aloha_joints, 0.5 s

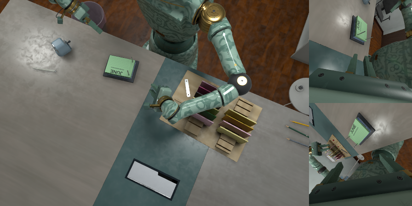R joints 86 65 -48 122 -89 103 -138, 415 -189 985, -12 62 -77, -28 -77 -58, 110. L joints 105 59 -94 96 -64 91 -61, 485 189 905, -32 -74 -59, -76 -17 63, 19. Torso joints 184. Base. Camera 765 429 1991, -20 -17 -96, -59 81 -2
[1.827, 1.026, -1.636, 1.675, -1.119, 1.582, -1.069, 0.18, 1.495, 1.141, -0.838, 2.133, -1.555, 1.791, -2.412, 1.00, 0.184, 0.000, 0.000, 0.000]

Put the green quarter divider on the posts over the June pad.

[1.924, 1.359, -1.637, 1.836, -1.326, 1.665, -1.396, 0.18, 1.495, 1.141, -0.838, 2.134, -1.556, 1.792, -2.412, 1.00, 0.184, 0.000, 0.000, 0.000]
